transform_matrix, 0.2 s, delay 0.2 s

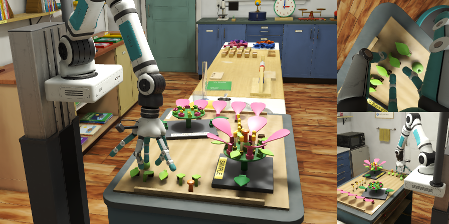R 424 -310 69, -5 -17 -98, 25 95 -17, 53, tips 0 -36 147, 112 -37 129, 20 27 146, -20 27 147, -111 -36 131. Base. Camera 770 -1396 634, -23 92 -33, 97 23 -3
matrix: -0.967 0.250 -0.047 0.424 0.255 0.952 -0.168 -0.310 0.003 -0.174 -0.985 0.069; gripper: 0.053; thumb: 0.000 -0.036 0.147; index: 0.112 -0.037 0.129; middle: 0.020 0.027 0.146; ring: -0.020 0.027 0.147; little: -0.111 -0.036 0.131
base: 0.000 0.000 0.000

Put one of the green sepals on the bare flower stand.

matrix: -0.967 0.250 -0.047 0.424 0.254 0.952 -0.168 -0.311 0.002 -0.174 -0.985 0.057; gripper: 0.045; thumb: 0.000 -0.030 0.145; index: 0.110 -0.036 0.132; middle: 0.017 0.023 0.145; ring: -0.016 0.023 0.145; little: -0.111 -0.036 0.130
